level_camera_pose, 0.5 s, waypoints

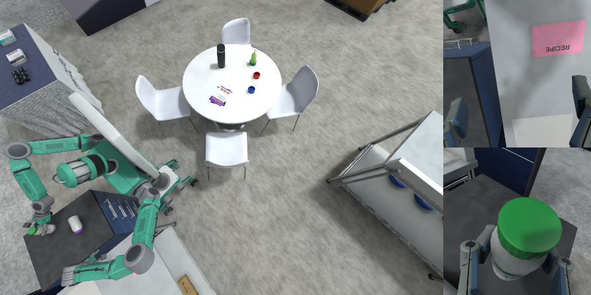R -1195 1162 -124, -36 54 -76, -91 0 42, 52. L -717 1133 -275, 0 100 0, 75 0 -66, 116. Base. Camera 2160, -3 94 35, 100 3 0
R201791219464554424409500542052 L321783181500600500575500434116 B500500500

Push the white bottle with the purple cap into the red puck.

R195787250464554424410500543043
